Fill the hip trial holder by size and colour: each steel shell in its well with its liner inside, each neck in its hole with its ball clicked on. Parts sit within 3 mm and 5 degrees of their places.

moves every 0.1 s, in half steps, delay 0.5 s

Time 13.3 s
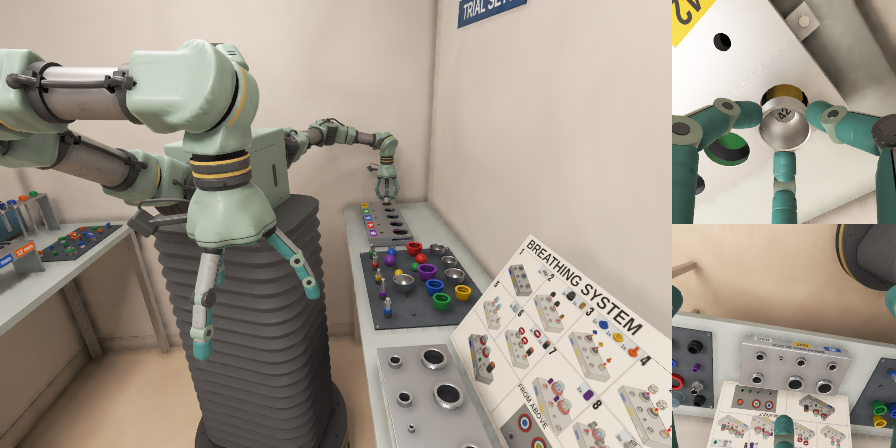C523 R468561342500600500531500595142t500418647i571541647m429541647e398501347 L549627632500600500514500599036t500526646i522487646m477487646e484549611

L500526500
L497522499
L497516499
hold
hold
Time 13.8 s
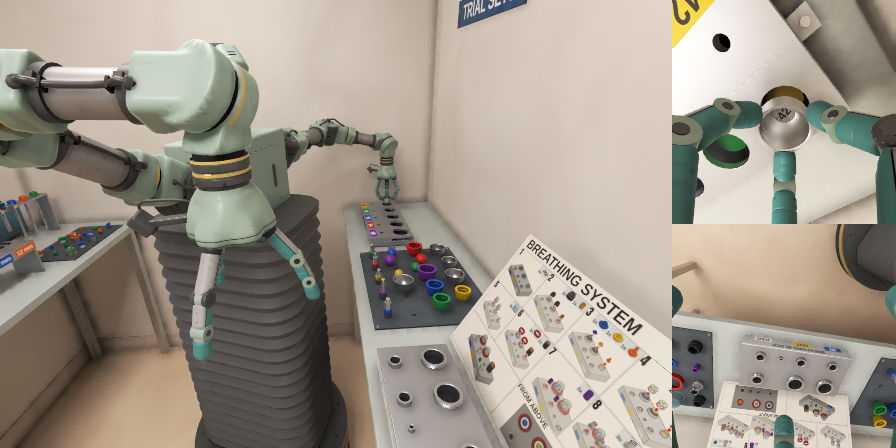C523 R468561342500600500531500595142t500418647i571541647m429541647e398501347 L549628632500600500514500599036t500526646i522487646m477487646e484550611

hold
Lt500491497i488506496m511507496
L499498498497502499500t500497499i496502499m504503499
L499498498497504499500t500501500i501500500m499500500
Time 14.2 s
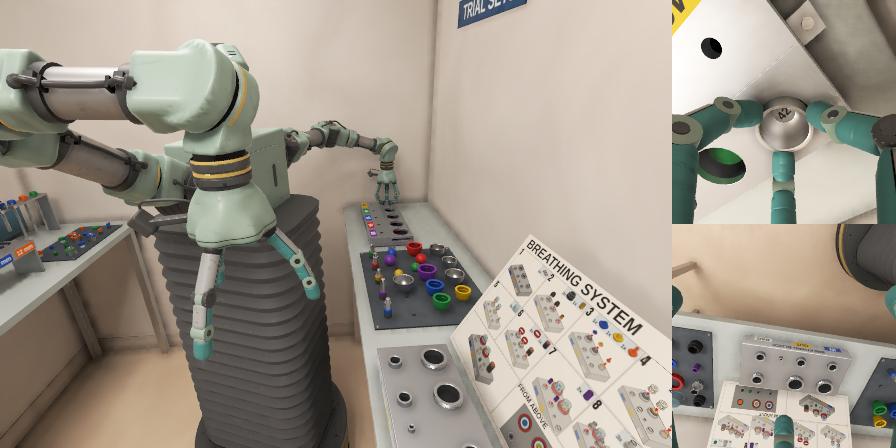C523 R468561342500600500531500595142t500418647i571541647m429541647e398501347 L549633632500600500514500599036t500526646i522488646m478486646e485551611

L499498498500504500500t500502500i502499500m499499500
L499498498500504500500t500503500i503498500m497498500
L499494498500504500500t500504500i503498500m497498500
L498476494500508500500t500506500i506496500m494496500
L500456483502512499500t500504500
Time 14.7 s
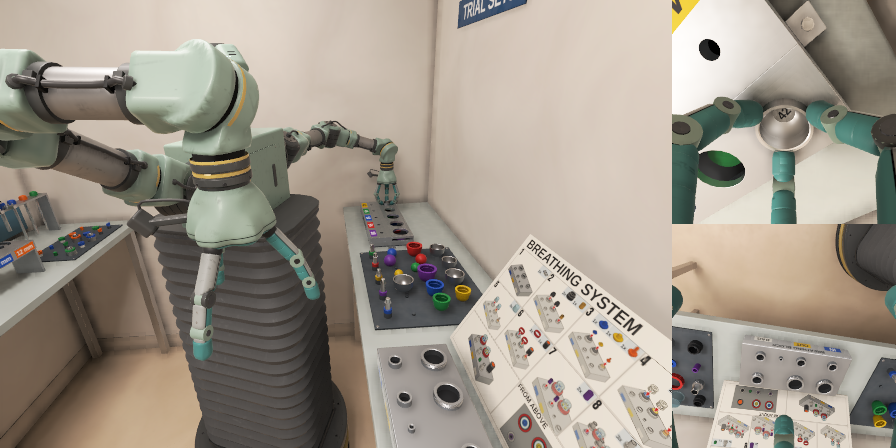C523 R468561342500600500531500595142t500418647i571541647m429541647e398501347 L549633632500600500514500599037t500527646i523488646m477487646e486552611

L505444451502516499500m497498500
L511448414500520500500
L515466385500524500500t500501500
L517480377500526500500
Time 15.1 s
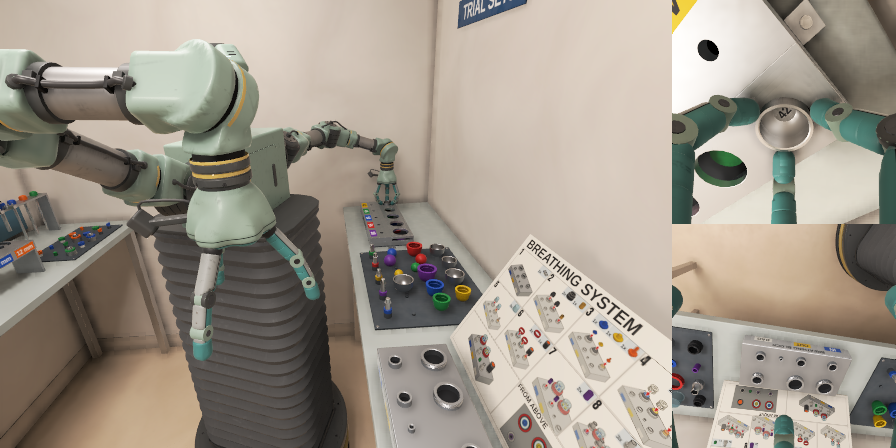C523 R468561342500600500531500595142t500418647i571541647m429541647e398501347 L549633631500600499517501599044t500530646i526486646m475485646e486552611

L516492372500526500500
L516496372498526501500
L518498371498526501500
L517496374499526498500
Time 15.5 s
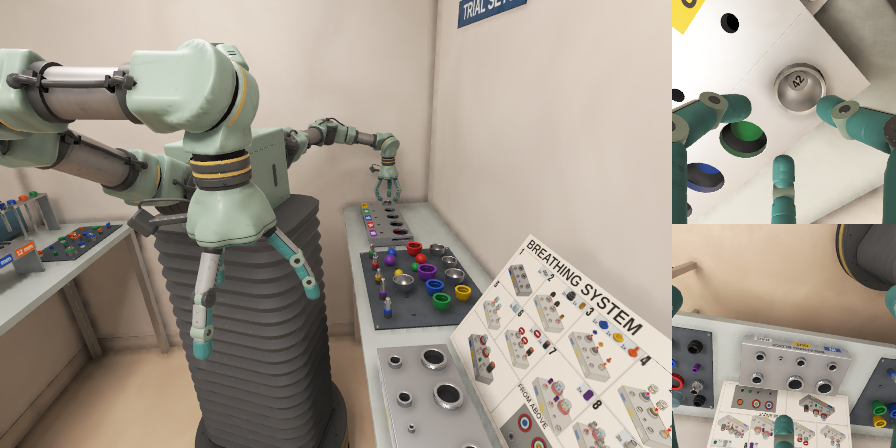C523 R468561342500600500531500595142t500418647i571541647m429541647e398501347 L551625624500600500526500597053t500534646i530483646m470482646e483549612

L519496373499526498500e552522476
L519496373500526500500e557522470
L518496371500526500500e566524462
L516498372500526500500e568524458
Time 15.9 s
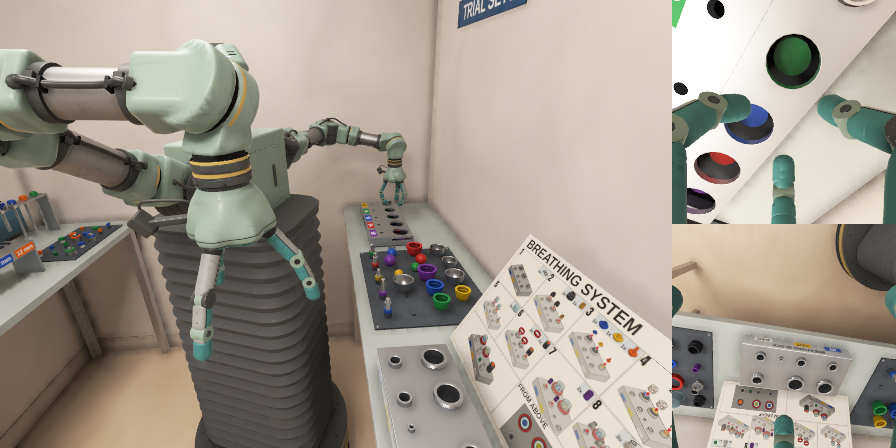C523 R468561342500600500531500595142t500418647i571541647m429541647e398501347 L554623601500600500541500591054t500535646i531483646m470482646e486550611

L517498374498526501500
L517496374498526501500
L517496374500526500500
L517498374499524498500
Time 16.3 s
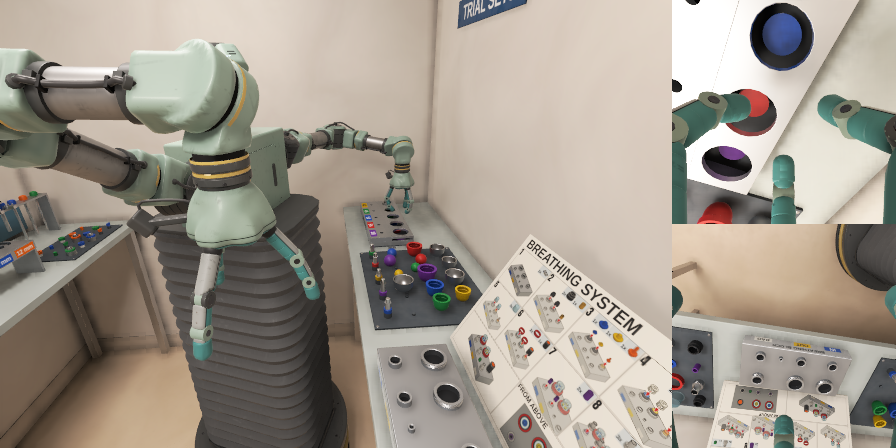C523 R468561342500600500531500595142t500418647i571541647m429541647e398501347 L558623578500600500556500583054t500535646i531483646m470482646e494554607

L519498373499524498500
L516496372500526500500
L517496374500526500500
L517498374500526500500
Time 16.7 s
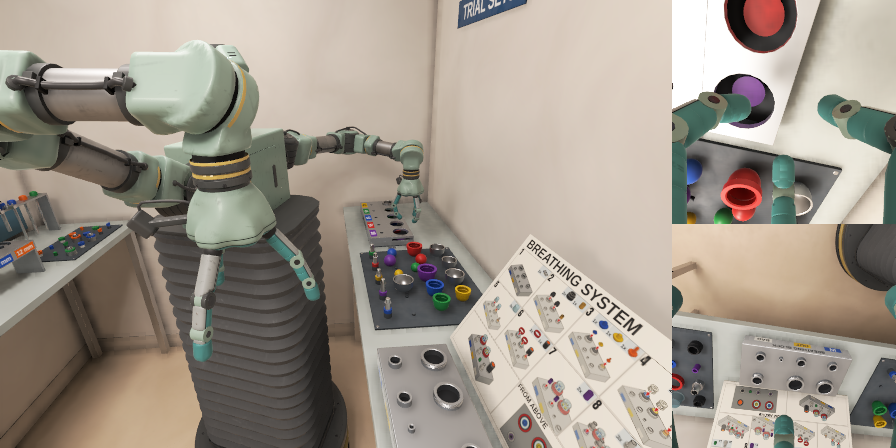C523 R468561342500600500531500595142t500418647i571541647m429541647e398501348 L562623555500600500569500573054t500535646i531483646m470482646e506558598

L517498374500526500500
L517498374499526498500
L517496374499526498500
L517498374499526498500
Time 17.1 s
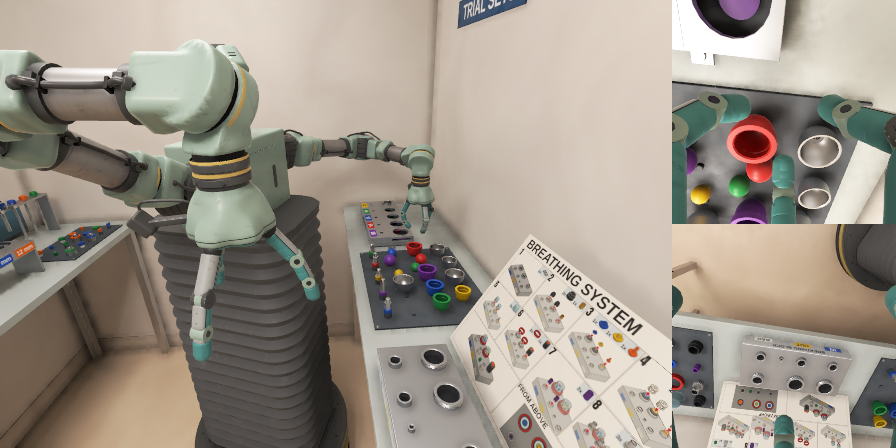C523 R468561342500600500531500595142t500418647i571541647m429541647e398501348 L565623531500600500579500561054t500535646i531483646m470482646e520562585

L520496374500526500500
L518498375500526500500
L518496375500524500500
L517496377499524498500
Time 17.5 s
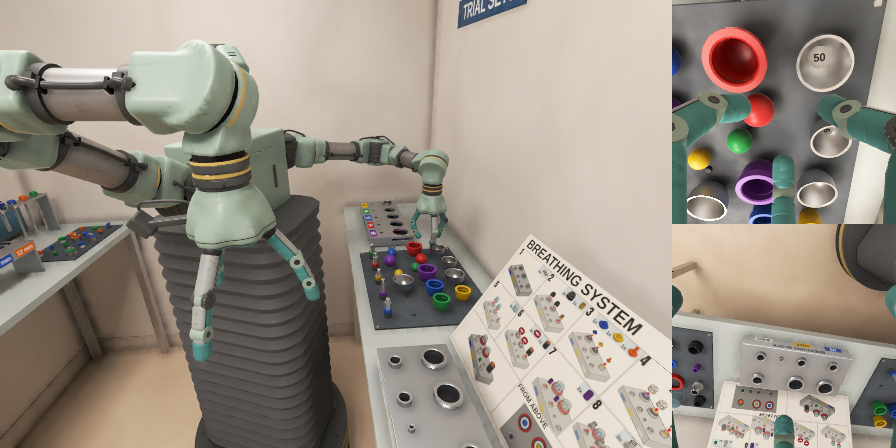C523 R468561342500600500531500595142t500418647i571541647m429541647e398501348 L569623508500600500588500547054t500535646i531483646m470482646e532563568

L516496379499524498500
L515496388499524498500
L512496409499520498500
L509498433499514498500
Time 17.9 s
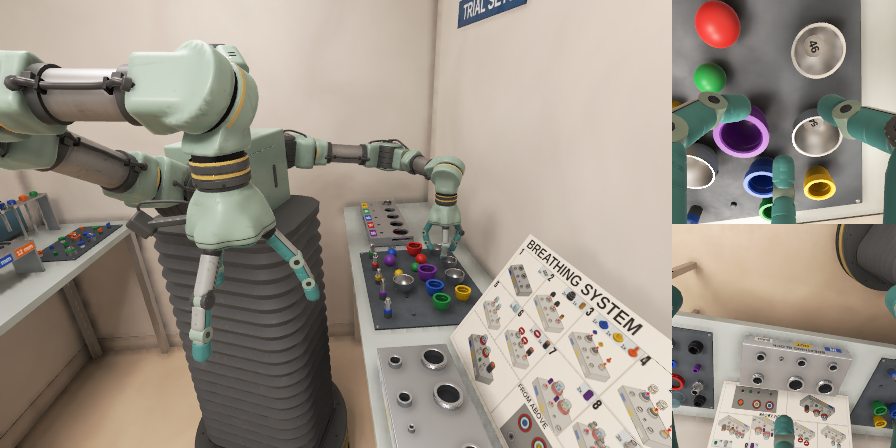C523 R468561342500600500531500595142t500418647i571541647m429541647e398501348 L573623485500600500595500532054t500535646i531483646m470482646e539563547

L505498465
L501496487
hold
hold
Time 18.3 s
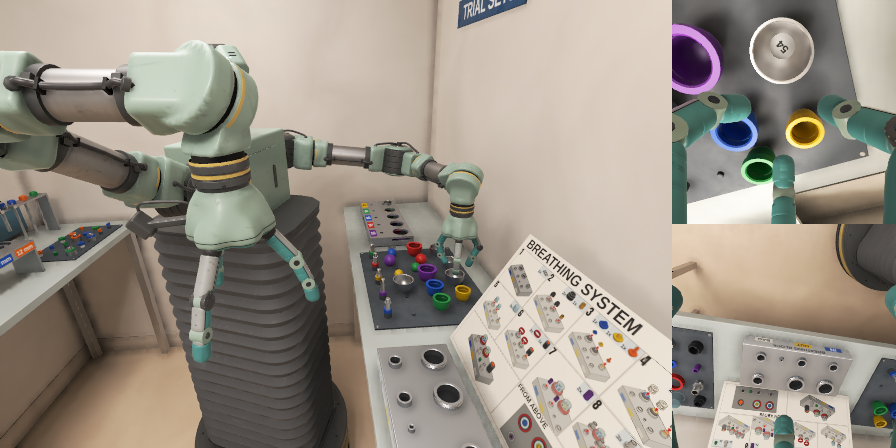C523 R468561342500600500531500595142t500418647i571541647m429541647e397501348 L576623462500600500599500517054t500535646i531483646m470482646e542561524

hold
hold
hold
L498498504
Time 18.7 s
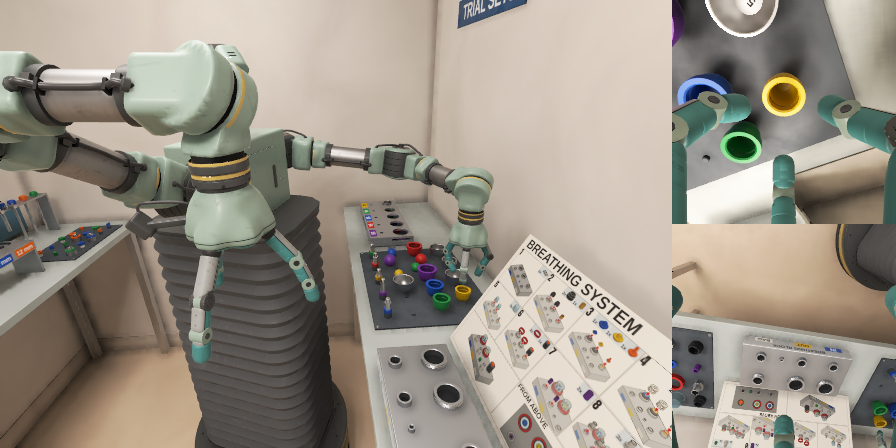C523 R468561342500600500531500595142t500418647i571541647m429541647e397501348 L578623453500600500599500511054t500535646i531483646m470482646e542561514

L499500506
hold
hold
hold
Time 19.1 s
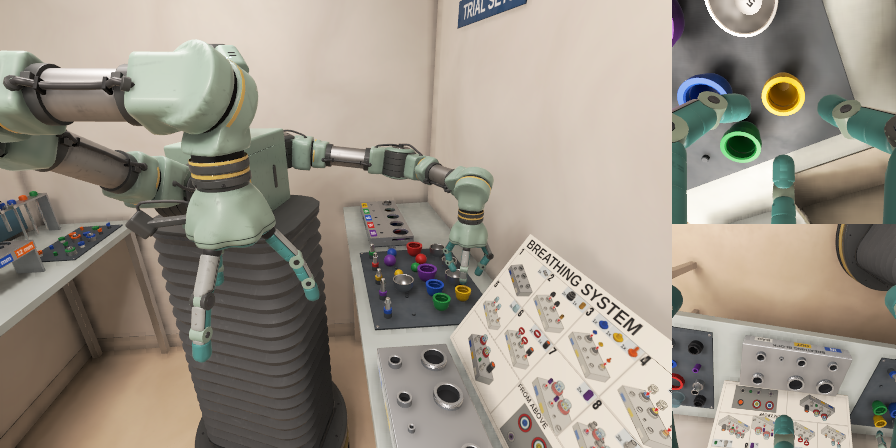C523 R468561342500600500531500595142t500418647i571541647m429541647e397501348 L578623453501600500599499511054t500535646i531483646m470482646e542561514

L498516504
L498534504
L498550504
L498552504498502501500
L498546504
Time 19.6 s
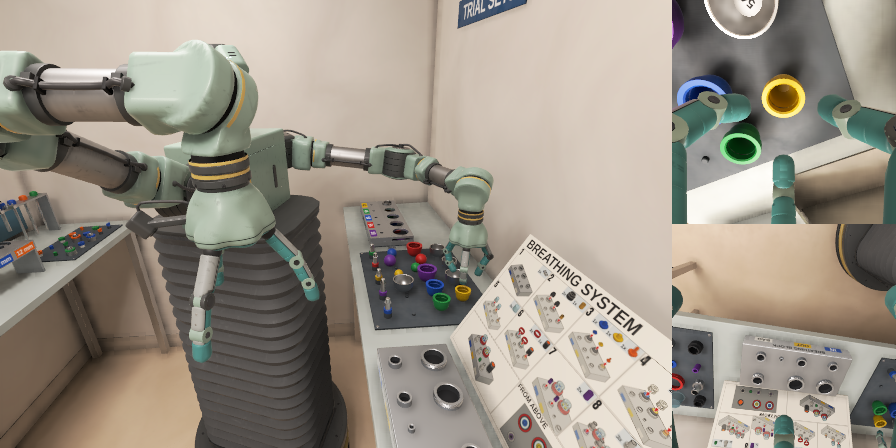C523 R468561342500600500531500595142t500418647i571541647m429541647e397501348 L578623453501600500599499511054t500535646i531483646m470482646e542561515

L498534504
L498518501
hold
hold
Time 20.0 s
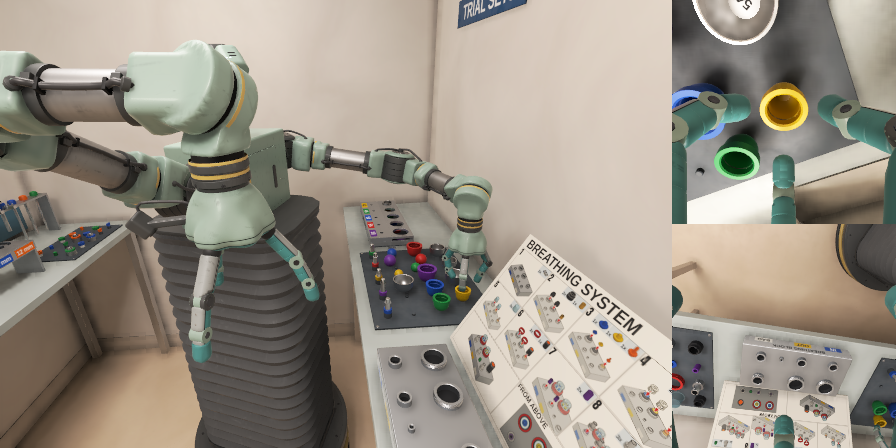C523 R468561342500600500531500595142t500418647i571541647m429541647e397501348 L578630453500600500599500511054t500535646i531483646m470482646e541564514

hold
Lt500497500i497501500m503502500
Lt500496500i496502500
Lt500496500m504502500
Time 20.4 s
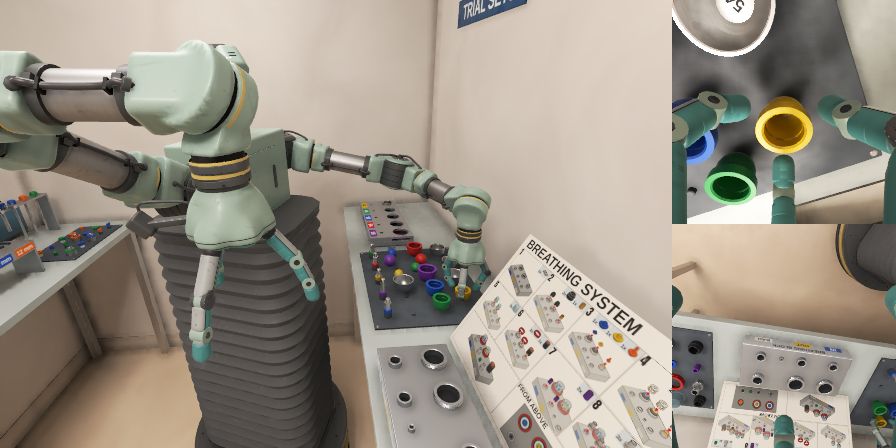C523 R468561342500600500531500595142t500418647i571541647m429541647e397501348 L578636454500600500599500510054t500535646i531483646m470482646e540568514

Lt500496500i497502500m504502500
Lt500496500i496502500m504502500
Lt500496500m503502500
Lt500496500i497502500m503502500
Lt500496500i497502500m503502500
Lt500499500i499500500m501501500
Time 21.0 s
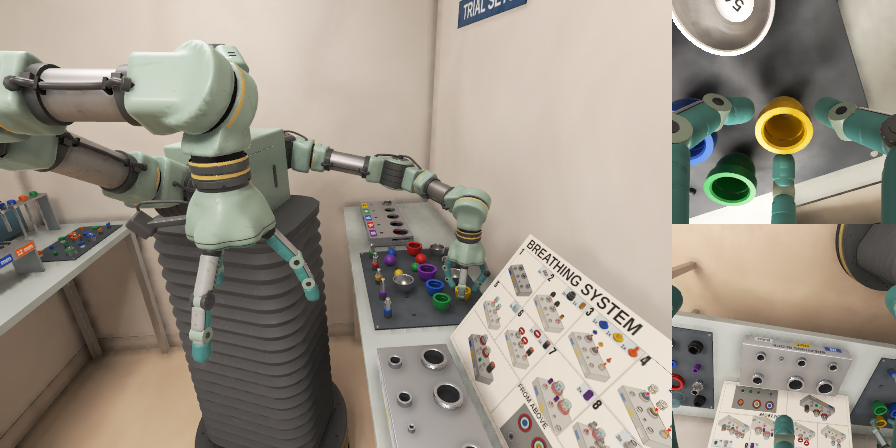C523 R468561342500600500531500595142t500418647i571541647m429541647e397501348 L578636454500600500599500510047t500532646i527484646m473484646e540569514

Lt500496498i493504497m507504497
Lt500491496i487508494m513508494
Lt500487495i484510493m516510492
L497494502500498500500i485509494
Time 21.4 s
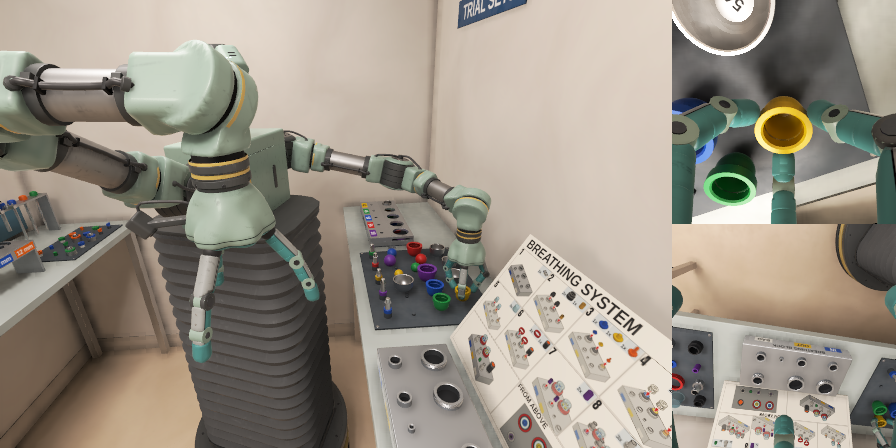C523 R468561342500600500531500595142t500418647i571541647m429541647e397501348 L578636454500600500599500510039t500527647i524486646m477486647e540569514

L498480504500496500500m515509493
L497462507500492500500
L496442522500488500500i485508493
L492432545500484500500
L486440582500478500500e509476584
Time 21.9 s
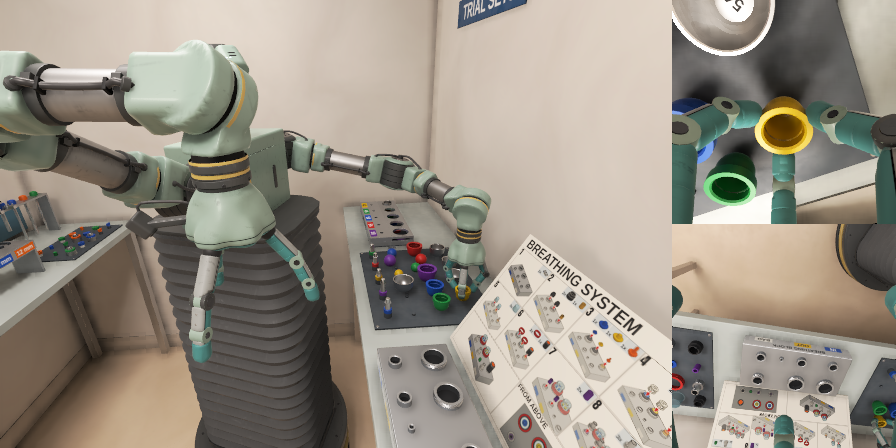C523 R468561342500600500531500595142t500418647i571541647m429541647e397501348 L578636454500600500599500510036t500526646i522487646m478487646e540569514

L481458610500474500500e501492611
L478478630500472500500
L478490634500474500500
L477496635501474502500
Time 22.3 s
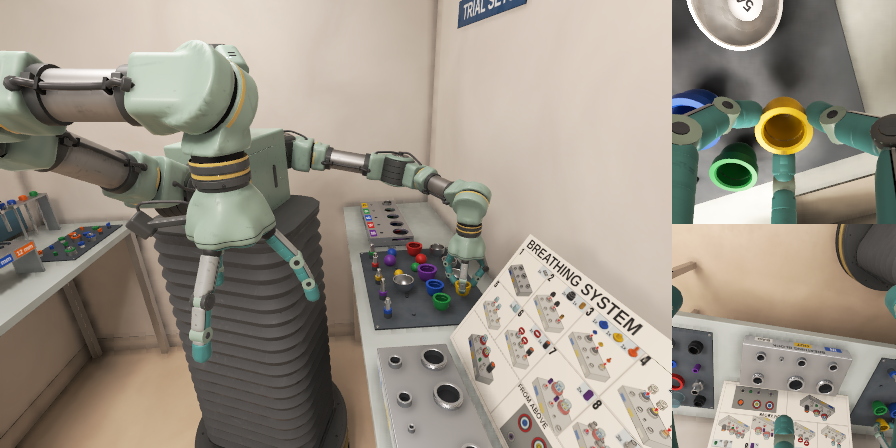C523 R468561342500600500531500595142t500418647i571541647m429541647e397501348 L577631454500600500599500514036t500526646i522487646m478487646e541566515

L478498634501474502500
L477498635501472502500
L477498635500472500500
L477498635498472501500
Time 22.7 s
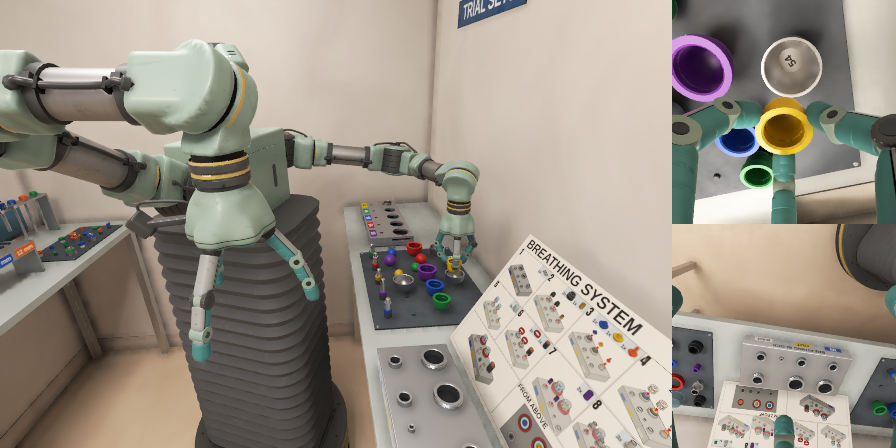C523 R468561342500600500531500595142t500418647i571541647m429541647e397501347 L575622472501600500596499529036t500526646i522487646m478487646e541563535

L478498634498474501500
L478498634501474502500
L477498632500474500500
L477498632500472500500
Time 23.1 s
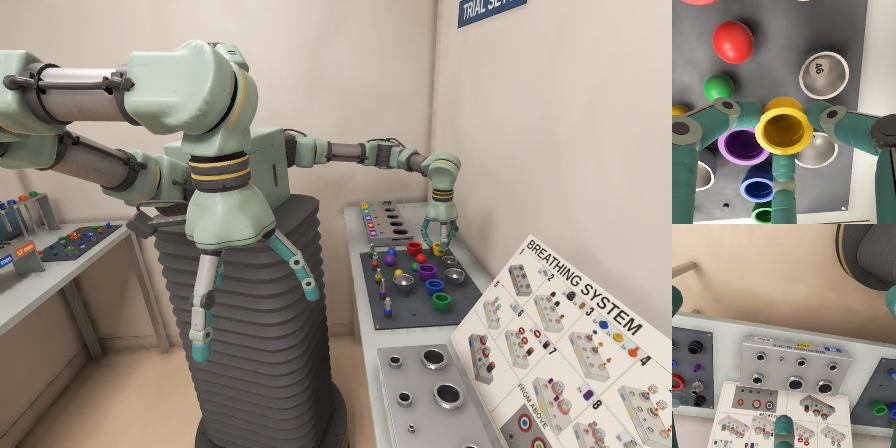C523 R468561342500600500531500595142t500418647i571541647m429541647e397501347 L571622496500600500589500545036t500526646i522487646m478487646e536563558

L477498632500472500500
L478498634501472502500
L478498634501474502500
L477498632500474500500
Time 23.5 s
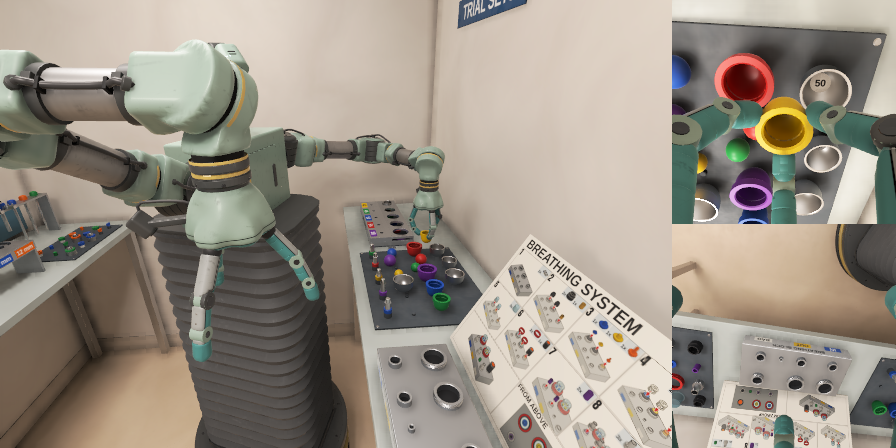C523 R468561342500600500531500595142t500418647i571541647m429541647e398501347 L567622520500600499580500559036t500526646i522487646m478487646e525562578

L477498632500474500500
L477498632502472499500
L477498632502472499500
L477498632500472500500
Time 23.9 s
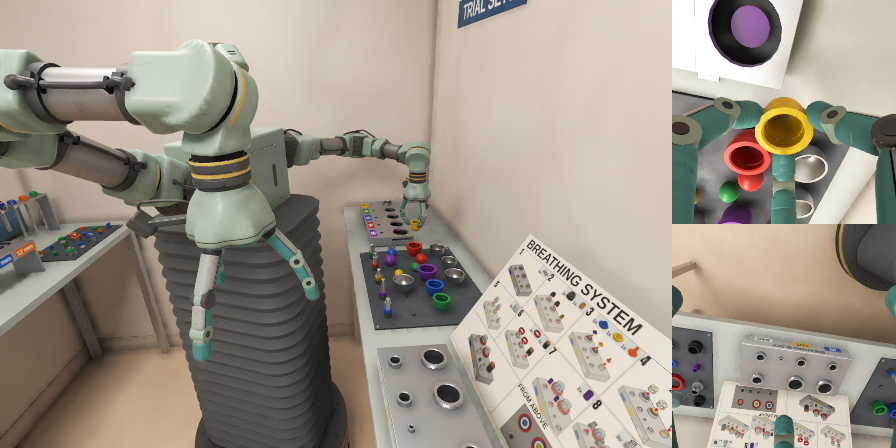C523 R468561342500600500531500595142t500418647i571541647m429541647e398501347 L563622544500600499569500573036t500526646i522487646m478487646e512560594

L478498634500474500500
L477498632500474500500
L477498632502474499500
L477498632502472499500
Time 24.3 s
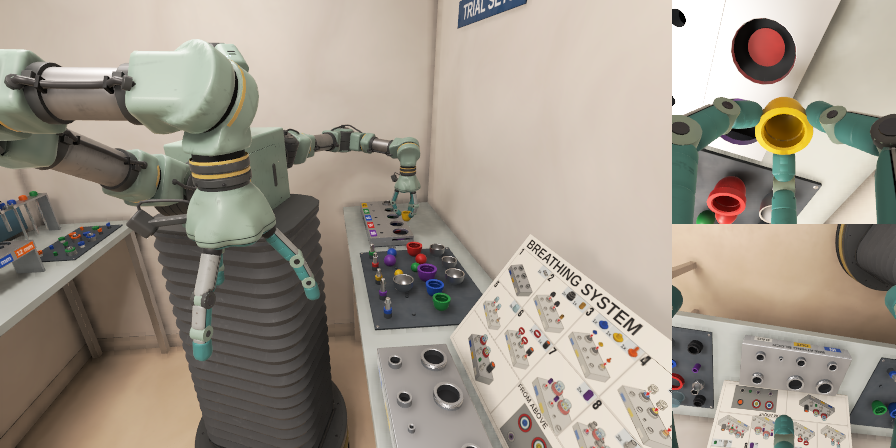C523 R468561342500600500531500595142t500418647i571541647m429541647e398501347 L559622569500600499556500583036t500526646i522487646m478487646e498555604

L479498631502472499500
L478498627501474502500
L480498619500476500500
L481502596500480500500
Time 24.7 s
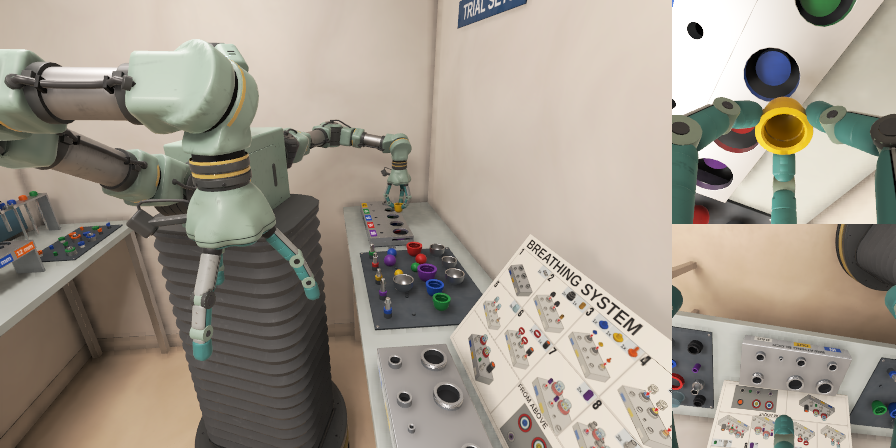C523 R468561342500600500531500595142t500418647i571541647m429541647e398501347 L556622593500600499541501591036t500526646i522487646m478487646e488551610

L486504571502484499500
L491504540
hold
hold
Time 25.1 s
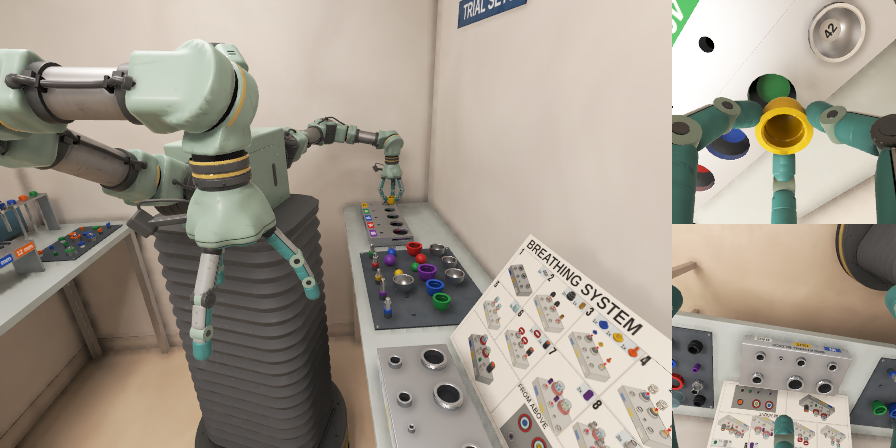C523 R468561342500600500531500595142t500418647i571541647m429541647e398501347 L552623617500600500524500597036t500526646i522487646m478487646e483548612

hold
hold
hold
L498496497
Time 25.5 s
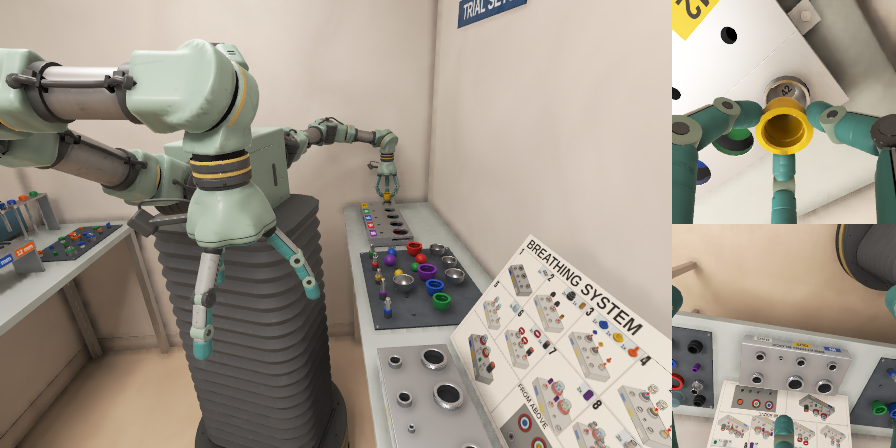C523 R468561342500600500531500595142t500418647i571541647m429541647e398501347 L549624632500600499514500599036t500526646i522487646m478487646e483549612

hold
hold
L499496498
hold
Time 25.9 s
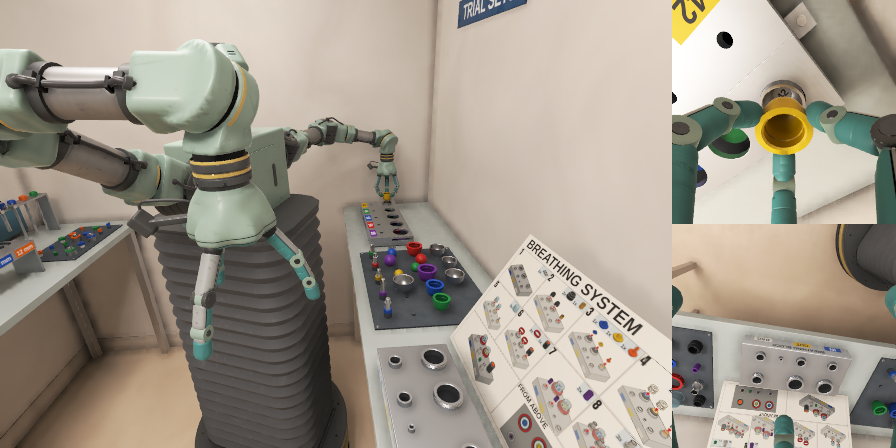C523 R468561342500600500531500595142t500418647i571541647m429541647e398501347 L549624632500600500514500599036t500526646i522487646m478487646e483549612

hold
L497510499
L496524498
L496532498
L499532498
L499526498
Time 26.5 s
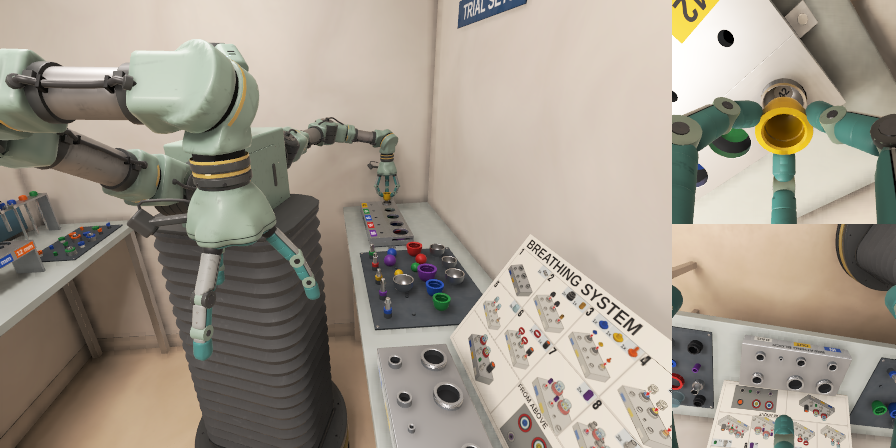C523 R468561342500600500531500595142t500418647i571541647m429541647e398501347 L549624632500600500514500599036t500526646i522487646m478487646e483549612

L497518499
L497508499
hold
hold
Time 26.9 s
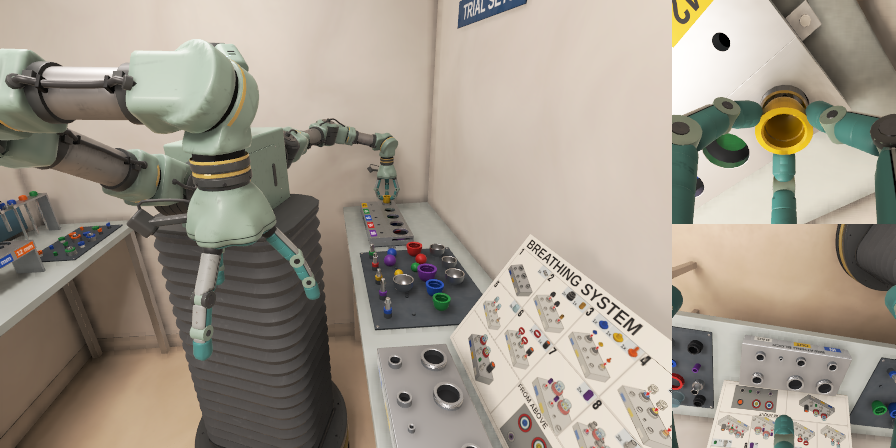C523 R468561342500600500531500595142t500418647i571541647m429541647e398501347 L549628631500600500514500599036t500526646i522487646m478487646e484550611

hold
Lt500494498i493504497m508504497
L497496499500502500500t500499500i499500500m501500500
L497496499500504500500t500501500i501499500m499499500
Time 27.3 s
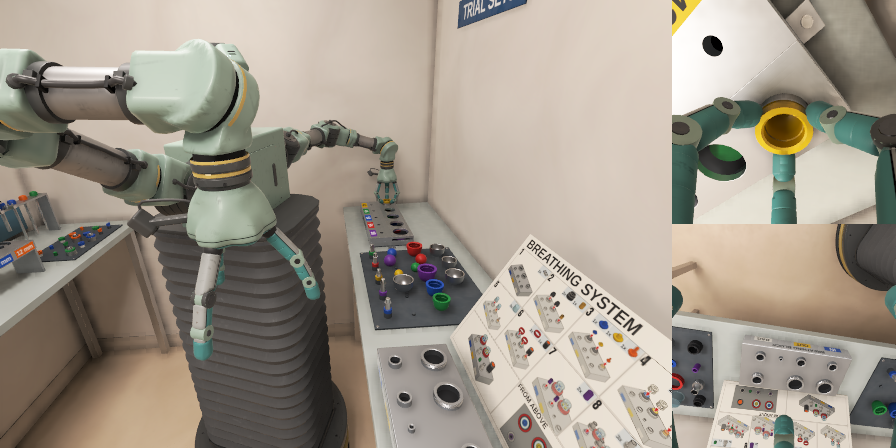C523 R468561342500600500531500595142t500418647i571541647m429541647e398501347 L549632631500600500514500599036t500526646i522487646m478487646e485551611

L497498499500504500500t500503500i502499500m498499500
L497498499500504500500t500504500i503499500m497499500
L499494498500504500500t500508500i507496500m493496500
L500476493500504500500t500508500i507496500m493496500
L504456481500506500500m494497500
L510452444500508500500i503498500
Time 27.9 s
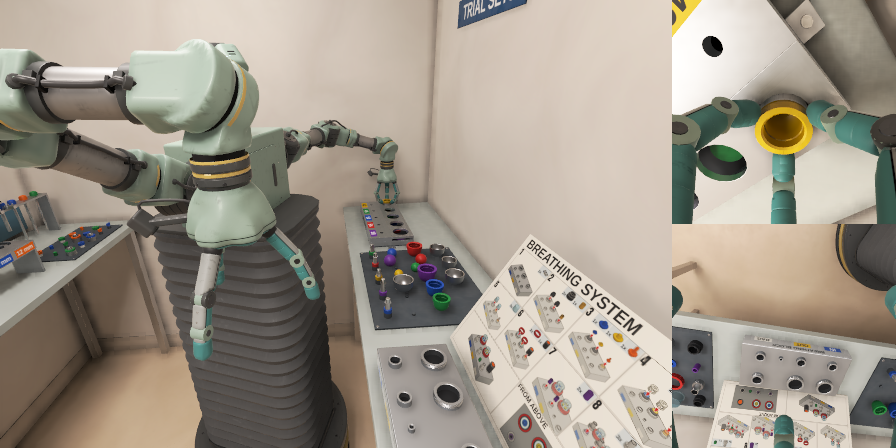C523 R468561342500600500531500595142t500418647i571541647m429541647e398501347 L549632631500600500515500599039t500527646i523486646m477486646e485551611

L518458407500510500500
L526474380500510500500
L528486371500510500500
L528494369499510498500
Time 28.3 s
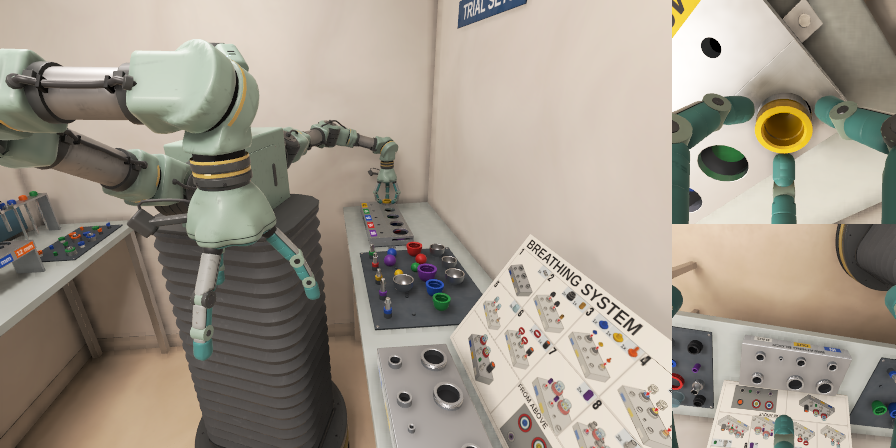C523 R468561342500600500531500595142t500418647i571541647m429541647e398501347 L550631631500600500517500598052t500535646i529483646m471483646e485551611

L527496370497510499500
L528496371498510501500
L528498371500510500500
L529498370500512500500e562524467
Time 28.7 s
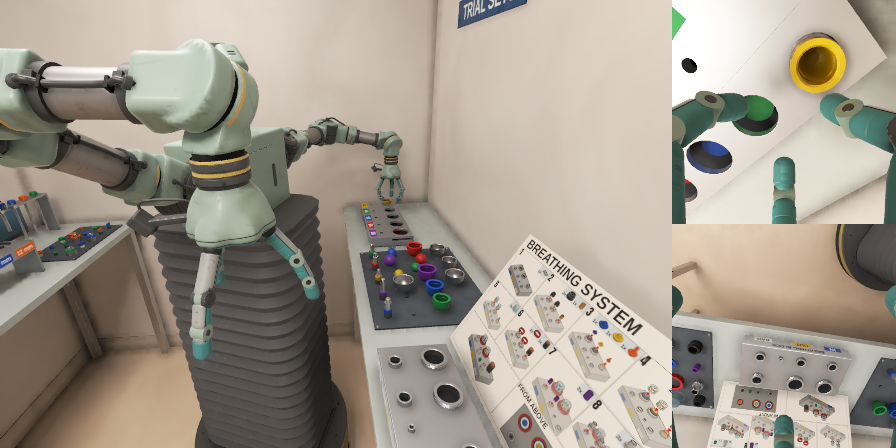C523 R468561342500600500531500595142t500418647i571541647m429541647e398501347 L553624618500600500523500597058t500537646i532482646m468482646e484549611

L528496369499512498500
L529494370500510500500
L528496371500510500500
L528498371500510500500
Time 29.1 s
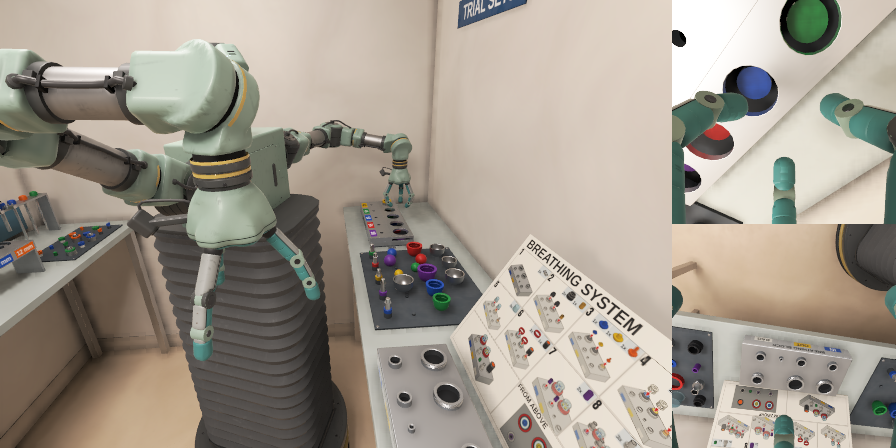C523 R468561342500600500531500595142t500418647i571541647m429541647e398501347 L558623594500600500529500596058t500537646i532481646m468482646e490552609

L528498371499512498500
L528498371498512501500
L528496371498510501500
L528496371500510500500
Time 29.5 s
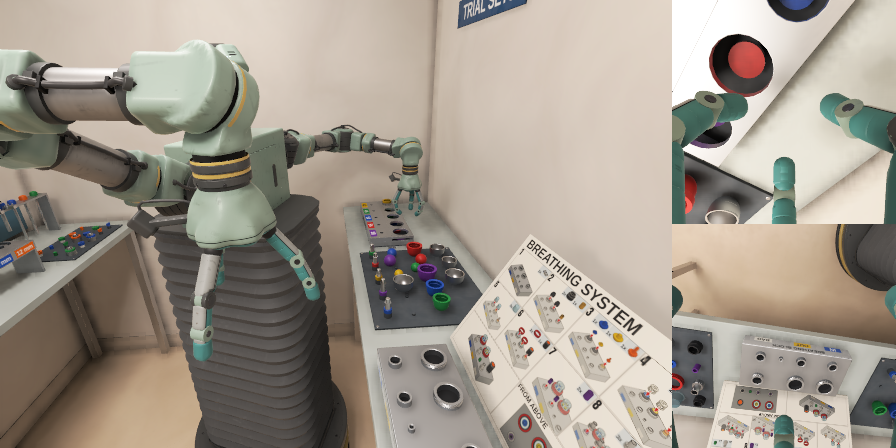C523 R468561342500600500531500595142t500418647i571541647m429541647e398501347 L564623570500600500536500593058t500537646i532481646m468482646e501557602

L528498371499510498500
L528498371499510498500
L527496374499510498500
L527496377500510500500
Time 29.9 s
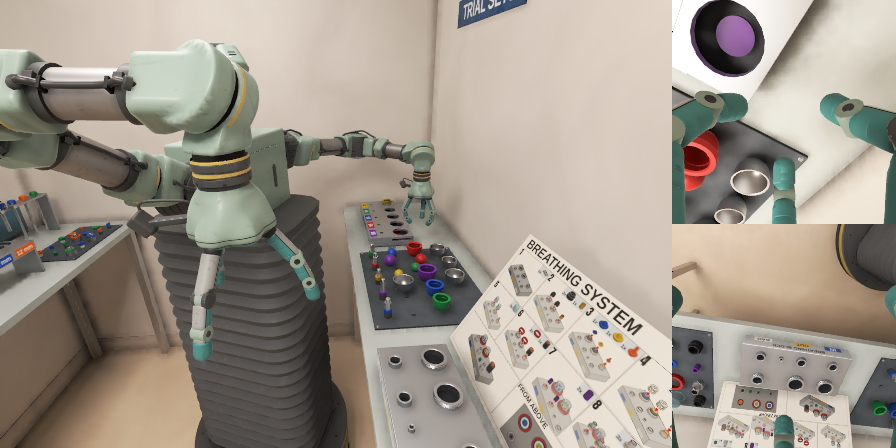C523 R468561342500600500531500595142t500418647i571541647m429541647e398501347 L570623547500600500542500591058t500537646i532481646m468482646e515561591

L524496386500510500500
L520498406500508500500
L514496429499506498500
L507498461
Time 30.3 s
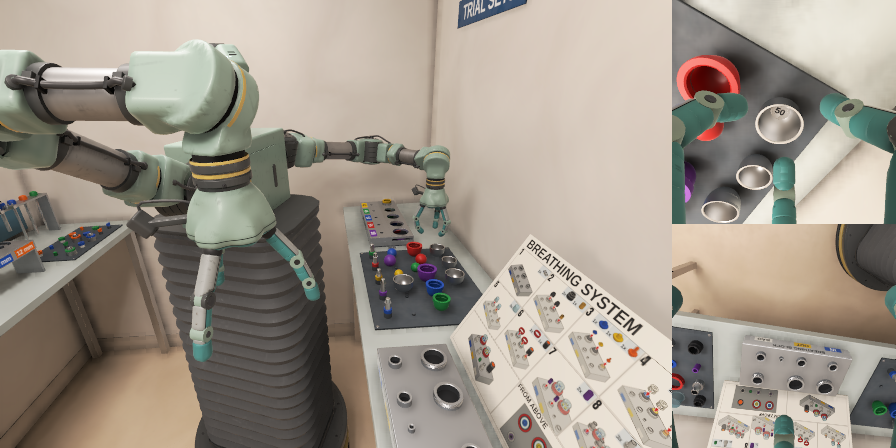C523 R468561342500600500531500595142t500418647i571541647m429541647e398501347 L575623523500600500548500588058t500537646i532481646m468482646e527564575

L503498486499502498500
L500498500
hold
hold
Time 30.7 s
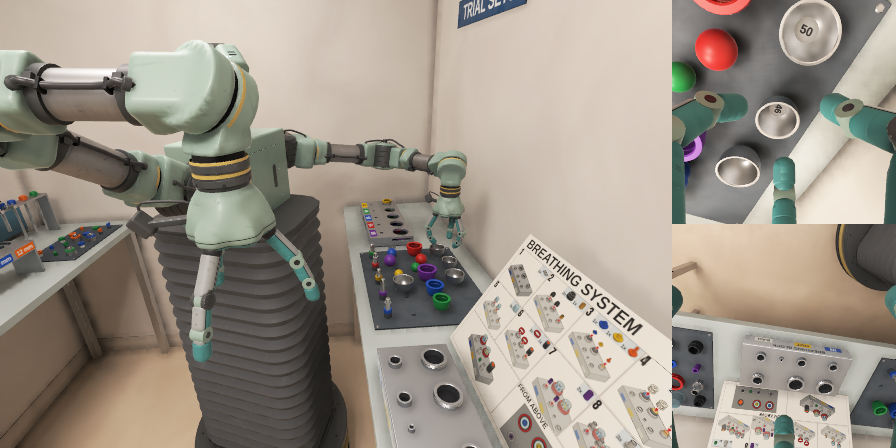C523 R468561342500600500531500595142t500418647i571541647m429541647e398501348 L580623502499600500553500585058t500537646i532481646m468482646e536565557

hold
hold
L498498504
L497498507
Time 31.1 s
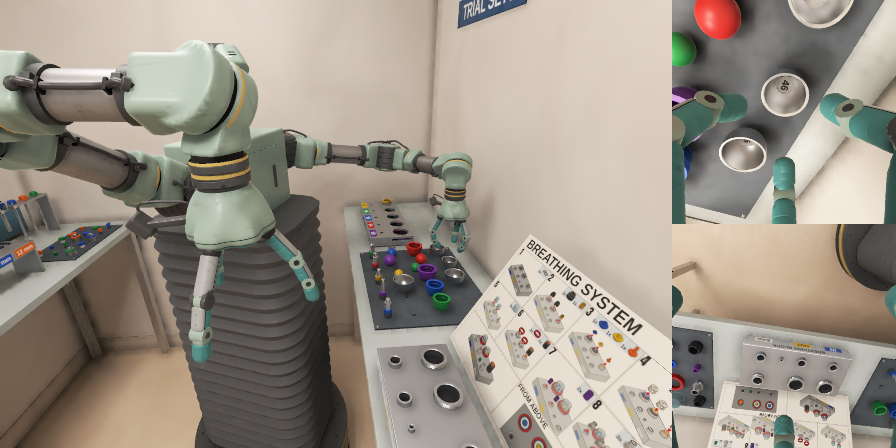C523 R468561342500600500531500595142t500418647i571541647m429541647e397501348 L581623496500600500554500584058t500537646i532481646m468482646e538565553

hold
hold
L498498501
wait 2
L498516501
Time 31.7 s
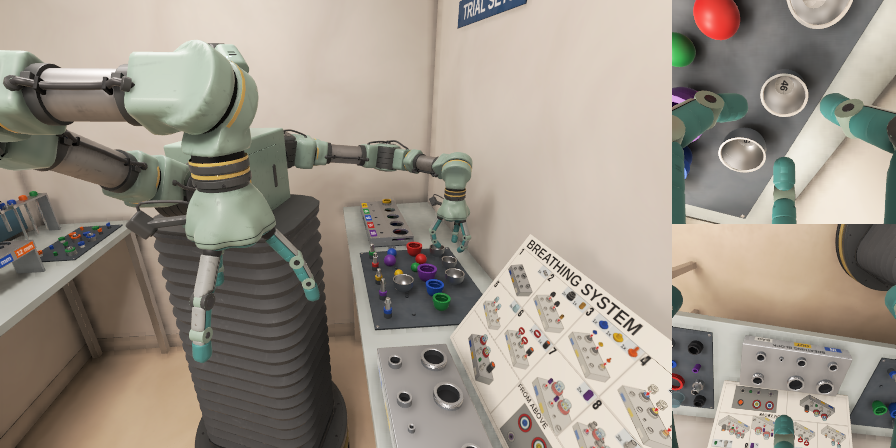C523 R468561342500600500531500595142t500418647i571541647m429541647e397501347 L581623497500600500554500584058t500537646i532481646m468482646e538565553

L498536501
L497552502
L498554504
L499546503
L498534501
L498518501
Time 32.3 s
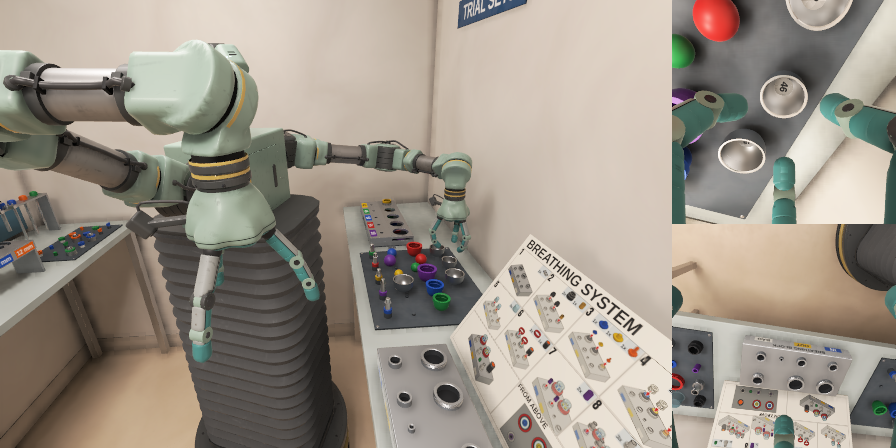C523 R468561342500600500531500595142t500418647i571541647m429541647e397501347 L581624497500600500554500584058t500537646i532481646m468482646e537565553

hold
hold
hold
Lt500496500i496502500m504502500
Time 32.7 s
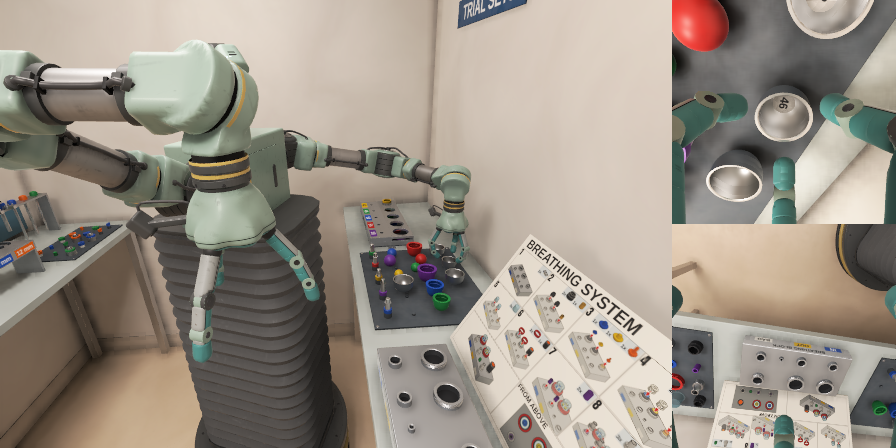C523 R468561342500600500531500595142t500418647i571541647m429541647e397501347 L581633497500600500554500584058t500537646i532481646m468482646e536571552

hold
Lt500496500
Lt500496500i497502500m504502500
Lt500496500i497502500
Lt500496500i497502500m504502500
